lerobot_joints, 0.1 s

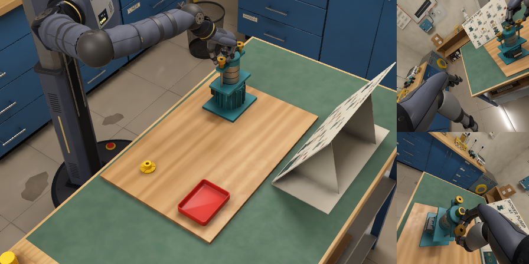R joints 115 39 -111 105 94 -46 23, 546 -76 236, 1 0 -100, 71 70 0, 22, tips 15 27 124, 24 64 125, 7 64 124, -10 42 57, -22 41 52. L joints 82 87 -45 130 93 -88 34, 392 327 331, 0 0 -100, -99 17 0, 96, tips 15 12 123, 21 -106 124, 4 -106 125, -13 -107 122, -28 -104 102. Torso joints 725. Base. Camera 908 -1399 1261, -23 68 -70, 96 29 -3
{"right_j1.pos": 115.2, "right_j2.pos": 39.2, "right_j3.pos": -110.9, "right_j4.pos": 105.1, "right_j5.pos": 93.6, "right_j6.pos": -45.9, "right_j7.pos": 22.7, "right_grip.pos": 22, "right_thumb_x.pos": 15.1, "right_thumb_y.pos": 27.2, "right_thumb_z.pos": 124.2, "right_index_x.pos": 24.1, "right_index_y.pos": 63.9, "right_index_z.pos": 125.3, "right_middle_x.pos": 6.7, "right_middle_y.pos": 63.6, "right_middle_z.pos": 124.5, "right_ring_x.pos": -9.5, "right_ring_y.pos": 41.8, "right_ring_z.pos": 56.9, "right_little_x.pos": -22.0, "right_little_y.pos": 41.0, "right_little_z.pos": 51.7, "left_j1.pos": 82.1, "left_j2.pos": 87.1, "left_j3.pos": -45.3, "left_j4.pos": 130.2, "left_j5.pos": 93.1, "left_j6.pos": -87.8, "left_j7.pos": 34.3, "left_grip.pos": 100, "left_thumb_x.pos": 15.1, "left_thumb_y.pos": 12.0, "left_thumb_z.pos": 123.1, "left_index_x.pos": 21.1, "left_index_y.pos": -105.7, "left_index_z.pos": 124.2, "left_middle_x.pos": 4.0, "left_middle_y.pos": -106.2, "left_middle_z.pos": 125.3, "left_ring_x.pos": -12.5, "left_ring_y.pos": -106.9, "left_ring_z.pos": 121.5, "left_little_x.pos": -28.1, "left_little_y.pos": -104.4, "left_little_z.pos": 102.2, "t1.pos": 725.3, "forward.pos": 0.0, "left.pos": 0.0, "turn_left.pos": 0.0}

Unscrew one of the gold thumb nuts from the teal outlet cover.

{"right_j1.pos": 118.5, "right_j2.pos": 36.7, "right_j3.pos": -113.9, "right_j4.pos": 108.3, "right_j5.pos": 83.3, "right_j6.pos": -49.2, "right_j7.pos": 46.8, "right_grip.pos": 27, "right_thumb_x.pos": 14.2, "right_thumb_y.pos": 25.2, "right_thumb_z.pos": 124.2, "right_index_x.pos": 24.1, "right_index_y.pos": 67.9, "right_index_z.pos": 125.3, "right_middle_x.pos": 6.7, "right_middle_y.pos": 67.6, "right_middle_z.pos": 124.5, "right_ring_x.pos": -9.6, "right_ring_y.pos": 42.0, "right_ring_z.pos": 57.1, "right_little_x.pos": -21.8, "right_little_y.pos": 40.8, "right_little_z.pos": 52.0, "left_j1.pos": 82.1, "left_j2.pos": 87.3, "left_j3.pos": -45.3, "left_j4.pos": 130.2, "left_j5.pos": 93.2, "left_j6.pos": -87.6, "left_j7.pos": 34.2, "left_grip.pos": 100, "left_thumb_x.pos": 15.1, "left_thumb_y.pos": 12.0, "left_thumb_z.pos": 123.1, "left_index_x.pos": 21.1, "left_index_y.pos": -105.6, "left_index_z.pos": 124.2, "left_middle_x.pos": 4.0, "left_middle_y.pos": -106.2, "left_middle_z.pos": 125.3, "left_ring_x.pos": -12.5, "left_ring_y.pos": -106.9, "left_ring_z.pos": 121.5, "left_little_x.pos": -28.1, "left_little_y.pos": -104.4, "left_little_z.pos": 102.2, "t1.pos": 725.3, "forward.pos": 0.2, "left.pos": 0.0, "turn_left.pos": 0.0}
